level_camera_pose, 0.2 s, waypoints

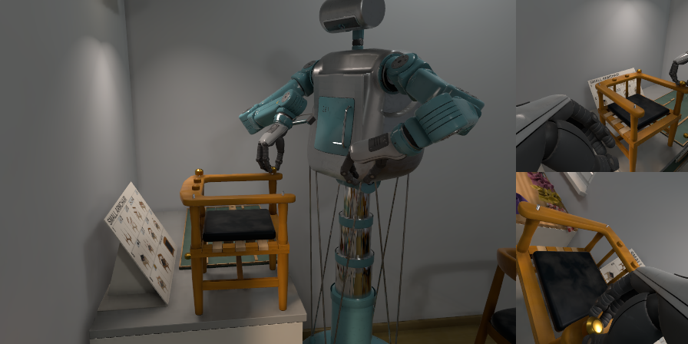R 40 279 1306, 2 100 -1, -82 1 -57, 18, tips 14 27 125, 24 60 125, 6 59 125. L 220 213 882, 2 80 61, 99 6 -11, 8, tips 15 -35 124, 24 -58 125, 6 -59 125. Base. Camera 1387, 0 22 98, 100 1 0
R510570576502600499418501443018t500500500i500500500m500500500 L555553471502580561599506489008t500500500i500500500m500500500 B500500500

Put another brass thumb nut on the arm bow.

R510570576502600499418501443020t500498500i500501500m500501500 Lt500500499m500500499
